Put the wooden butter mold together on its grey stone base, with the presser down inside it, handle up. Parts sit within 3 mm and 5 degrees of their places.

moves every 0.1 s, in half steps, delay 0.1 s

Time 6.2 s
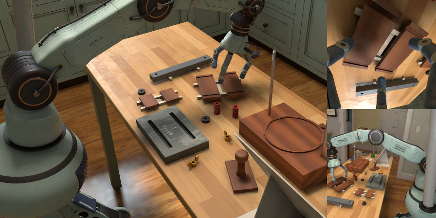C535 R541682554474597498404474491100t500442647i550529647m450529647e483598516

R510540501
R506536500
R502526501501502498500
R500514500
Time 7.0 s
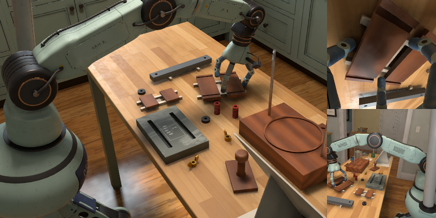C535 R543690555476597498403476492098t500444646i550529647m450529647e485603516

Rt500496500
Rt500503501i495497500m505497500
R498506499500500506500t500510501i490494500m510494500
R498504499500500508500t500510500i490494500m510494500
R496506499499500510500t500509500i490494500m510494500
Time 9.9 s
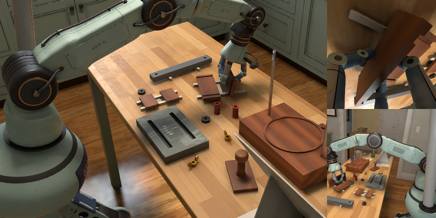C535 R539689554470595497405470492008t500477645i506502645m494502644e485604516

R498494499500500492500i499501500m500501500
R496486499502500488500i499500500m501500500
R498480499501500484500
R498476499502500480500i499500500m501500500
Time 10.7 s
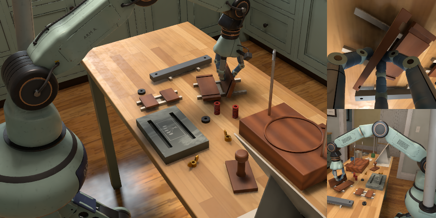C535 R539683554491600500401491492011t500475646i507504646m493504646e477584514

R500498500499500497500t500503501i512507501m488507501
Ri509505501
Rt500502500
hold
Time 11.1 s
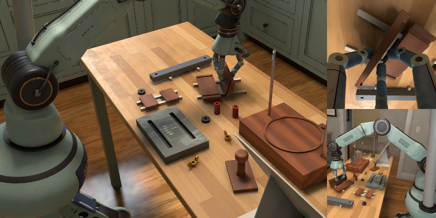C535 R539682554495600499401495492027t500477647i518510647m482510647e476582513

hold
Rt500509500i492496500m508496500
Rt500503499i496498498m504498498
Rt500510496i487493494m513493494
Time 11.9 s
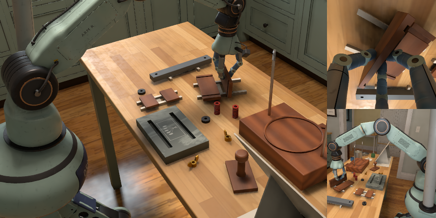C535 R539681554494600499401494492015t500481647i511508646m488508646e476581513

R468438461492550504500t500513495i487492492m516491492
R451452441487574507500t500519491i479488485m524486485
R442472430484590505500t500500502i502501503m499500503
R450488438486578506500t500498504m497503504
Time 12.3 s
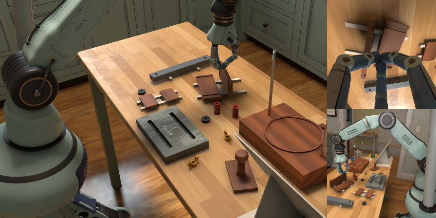C535 R532669546492600497404493526000t500491643i505502642m494502643e470571508

R476496470492540504500t500499503
R494500492t500505498i493497497m507497497
Rt500501500i501500500m499501500
hold
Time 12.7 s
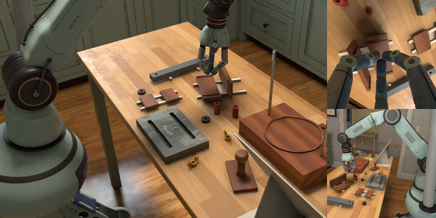C535 R526667538488599495419493559002t500490646i507504646m493504646e466565504

R500498500500504500500t500491501i509506501m491506501
R503490503499514497500t500480500i518511500m482511500
R508486507497528497500i516509500m484509500
R513488512495550494500
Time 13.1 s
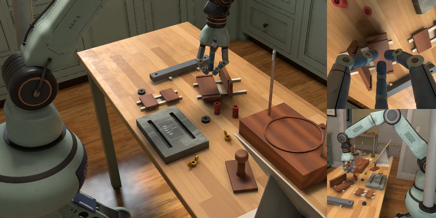C535 R526667538488599495422494562020t500481647i515509646m485509646e466565504

R516494517494570494500
R519498520494584494500
R521498521494590492500
R523498522494594492500
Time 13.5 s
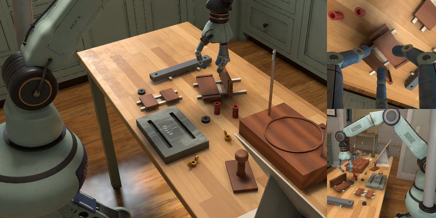C535 R529665542490599496460500592044t500470646i526515646m474515646e467567505

R521500521494594492500
R522502524494594492500
R523500522496592492500
R523502522498594493500
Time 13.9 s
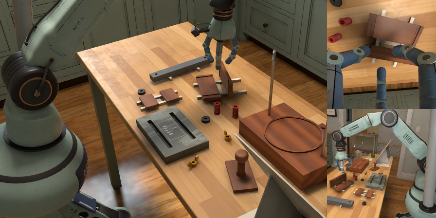C535 R534665547494600497529504596044t500470646i526515646m474515646e469570507

R523502522498596493500
R521504521498594493500
R521510521500590494500
R517518518502578494500
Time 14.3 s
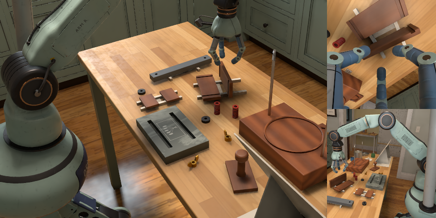C535 R539665552497600498585503553044t500470646i526515646m474515646e471573510

R514528515501562496500
R508534507501532498500
R501532503501510498500
R500518500
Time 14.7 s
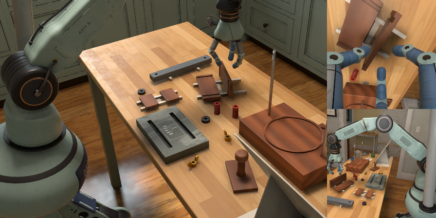C535 R542671555500600500599500511044t500470646i526515646m474515646e474578512

hold
hold
R499518497t500502500i498499500m502499500
R497538495t500505500i496498500m504498500
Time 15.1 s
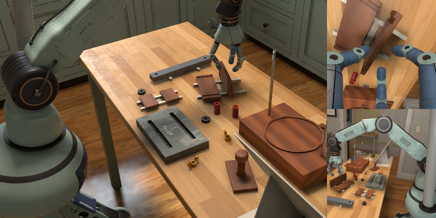C535 R542673555500600500599500510044t500470646i526515646m474515646e474578512

R497544495
R497538497t500504500i496498500m504498500
R499522497i497499499m502499499
Rt500509497i489494496m511494496
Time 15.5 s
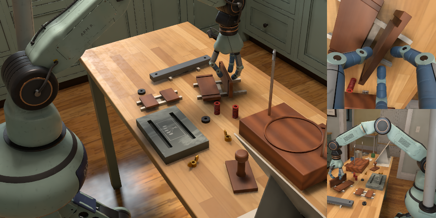C535 R542681554500600500599500511035t500475646i522513646m478513646e475581513

R500502500t500503499i496497499m504498499
Rt500509496i488493495m512493495
Rt500497502i504502503m496502503
Rt500496502
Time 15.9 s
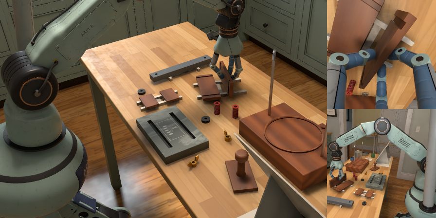C535 R542682554500600500599500511019t500481644i514508644m485509644e476581513

Rt500495502i506503503m504497503
Rt500503499i495497498m504497498
Rt500513495i483490491m515491491
Rt500509500i492495500m504498500
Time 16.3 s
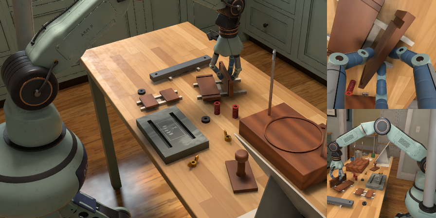C535 R542682554500600500599500511022t500478646i517510646m487507646e476581513

Rt500497502i501500503m495503503
Rt500500499i503500501m497500501
Rt500509495i492493493m509493493
Rt500518491i481489485m520488486
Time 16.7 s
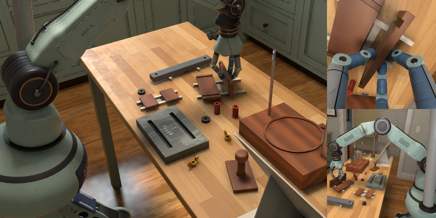C535 R542682554500600500599500511015t500480646i511507646m488508646e476581513

R500490500t500519490i480488485m520488486
R500474500t500520489m515488489
R494454492499498502500t500519490i484488488m516488488
R484436478497496503500
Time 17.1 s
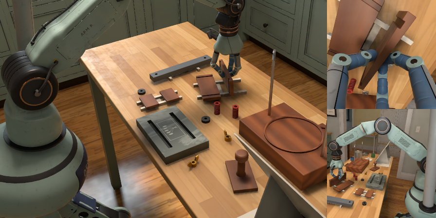C535 R542680554500600500599500511006t500483645i505506642m494506642e475580513

R468436455496492507500
R452454426494488513500
R440474410491484516500
R435486405491482516500
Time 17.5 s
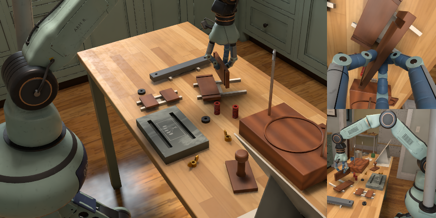C535 R535668544495600497599505516006t500483645i505506642m494506643e470570506

R434494402490484518500
R432496402492484519500
R433498404492482519500
R432502402492482519500
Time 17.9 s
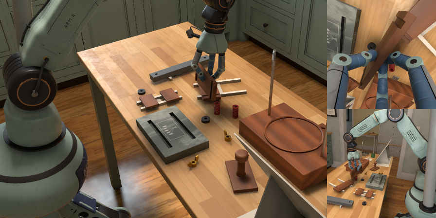C535 R520666523485598490594518528006t500484645i505506642m494506643e463560497

R438508410492484519500
R445518420493486517500
R463526445495490511500
R481532473498496506500
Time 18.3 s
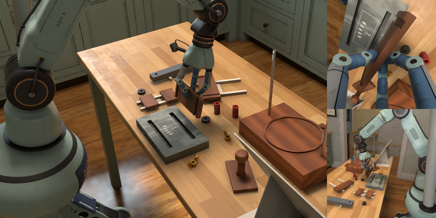C535 R507668504474595483587530538006t500484645i505506642m494506643e459555491

R495526494
R500514500
hold
hold
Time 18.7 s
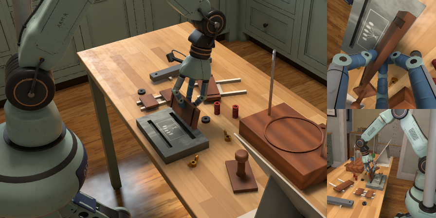C535 R504673500472594482586533539006t500484645i505506642m494506643e461556491

hold
R501506498497500503500
R499514496
R499518496499500504500
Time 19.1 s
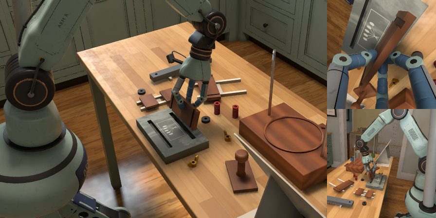C535 R504674500471594481586534539006t500484645i505506642m494506643e461557491

R497516495499502504500
R499512497
R500510500
R500514500
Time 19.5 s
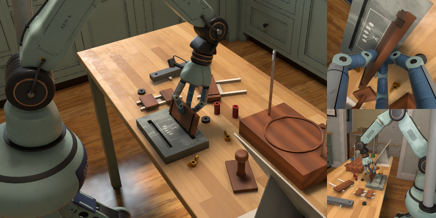C535 R504677499469593480585536538006t500484645i505506642m494506643e464559491

R499516502
R498512506502500501500
R498506508
R499506504505500504500
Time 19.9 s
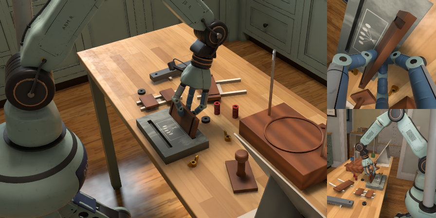C535 R504680500469593481585536538006t500484645i505506642m494506643e465560492

R500506500510500503500m517488487
R499504497512500495500
R494502498511500485500
R490502497511500478500
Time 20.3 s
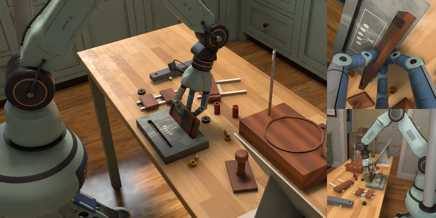C535 R504681500469594486585534540006t500484645i505506642m494506643e465560490

R489502495512500476500
R487506494512500476500
R486510491512500476500
R488512492508500481500
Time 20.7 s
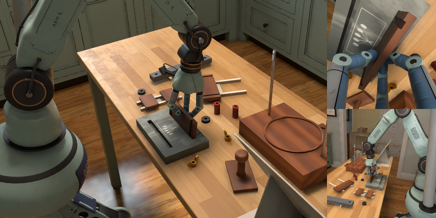C535 R502681499487599495589514543006t500484645i505506642m495506643e458553487

R491510495506500487500
R494504498502500492500
hold
R498504499500500500500
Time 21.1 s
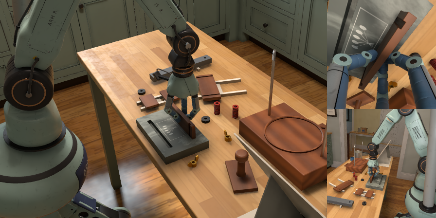C535 R501683498496600499590504543006t500484645i505506642m495506643e453551485

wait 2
R500502500t500514493i488490491m513490491
R500498500t500505498i496497497m505496497
R500496500t500499500i501500500m499500500
R500496500t500497500i502502500m497502500
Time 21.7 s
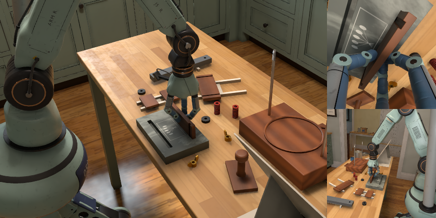C535 R501682498496600499590504543007t500483645i506506643m494506643e453551485

Rt500497500i503502500m497502500
hold
hold
Rt500501500i505502501m495502501
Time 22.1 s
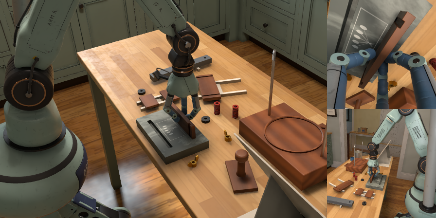C535 R501682498496600499590504543014t500480646i509508643m491508643e453550485

R500496500t500496500i509504502m491504502
R500482500t500483501i521510503m479510503
R501466503t500471501i529515503m471515503
R509450518501504498500t500469500i531516501m469516501
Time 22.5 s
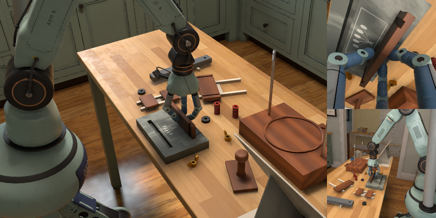C535 R501680498496600499590504543032t500474646i519513645m482513645e452550485

R519442539502508494500t500479500i522511500m478511500
R531456568501512490500
R543478593500516485500
R549492605503518484500
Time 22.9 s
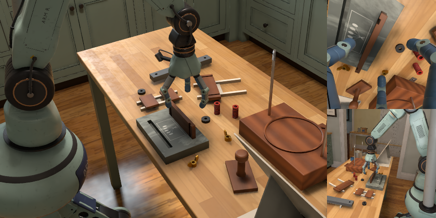C535 R505669506501600499593500538096t500443647i548528647m452528647e446547486

R552498608505520483500
R551502606505520483500
R550506608505520483500
R550512608505518483500
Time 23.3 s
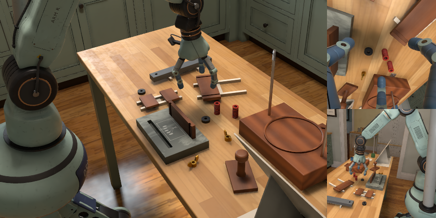C535 R516668529512599500596488524099t500442647i550529646m450529647e451551495

R546522600507518483500
R535542576507514485500
R523558549505508489500
R512556523
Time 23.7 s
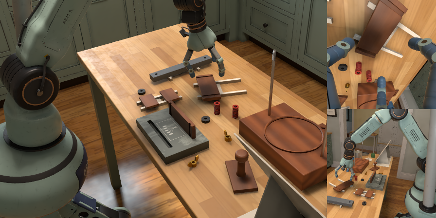C535 R526673550524597501597476510099t500442647i550529646m450529647e458559506

R505542506
R501522498
hold
hold
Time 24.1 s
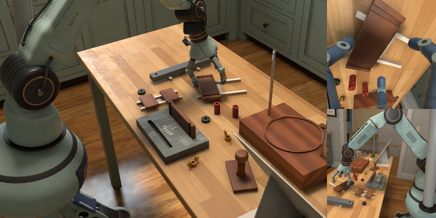C535 R528682553526597502596474509099t500442647i550529646m450529647e462564510

hold
R501514498500502500500
R501526496
R501532496
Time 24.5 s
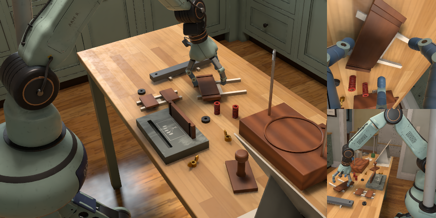C535 R528683553526597502596474508099t500442647i550529646m450529647e462565510

R501530498
R501526498
R501520498
R500510500
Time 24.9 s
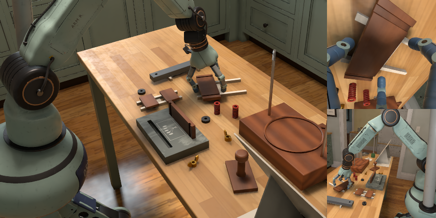C535 R528690552526597502596474508099t500442647i550529646m450529647e465568512

hold
Rt500498500
hold
Rt500506500i494497500m505497500
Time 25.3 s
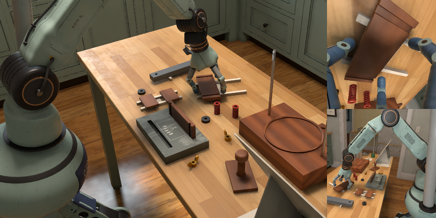C535 R528690552525597502597475508098t500443646i550529646m450529647e465568512

R502506501499502496500t500512500i489494500m510494500
R502504501500502494500i489494500m510494500
R502502501500500492500t500510500i490494500m510494500
R502502501500500492500t500497500i490494500m510494500
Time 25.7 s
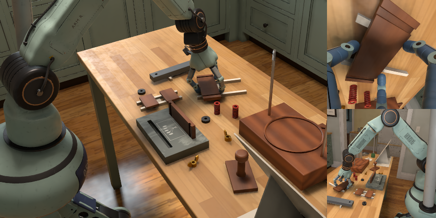C535 R528690552526596502596474508080t500451646i540524647m459524647e465568512

R504502499500500494500t500497500i490493500m510493500
Ri490493500m510493500
Ri490493500m511493500
R503504499501500498500i490493500m511493500
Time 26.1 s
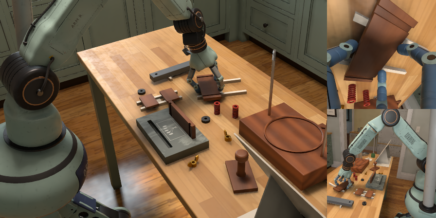C535 R528690553529596502595471508068t500448646i531520647m468520647e465568512

R503504499i489492499m511492499
R502504501t500512500i489491495m511491495
R502504501t500524496i479485487m522485487
R502504501t500534493i472481481m528480481
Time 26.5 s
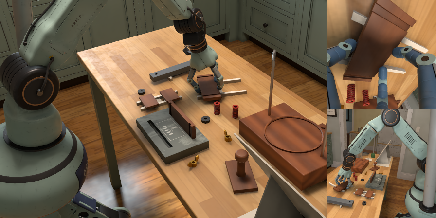C535 R529690553530595502595470507055t500447646i521516646m478516646e465568512

R504504499i476481484m523481484
R506500500t500529492i481484487m519484487
Rt500515496i485492494m516493494
R502498501t500513496i484493493m517492492
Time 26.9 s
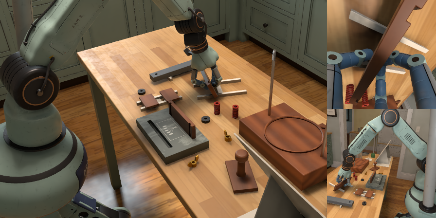C535 R530690552530595502595470508007t500477641i505501636m494501637e465568512

R504498501t500514495i481491490m519490489
Rt500517493i479489487m522489486
R504500501t500518492i478489485
Rm523489483
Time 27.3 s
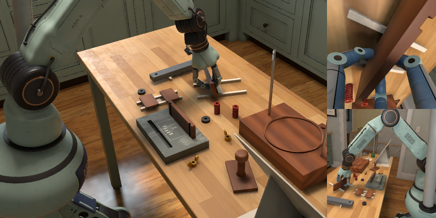C535 R530689553530595502595470508006t500478644i504501641m495501641e465568512

R504502499t500522489i474487481m527487480
R504502499t500517493i479490488m522490487
R504502499t500511496i486494493m515494493
R504502499t500507497i490496495m511496495
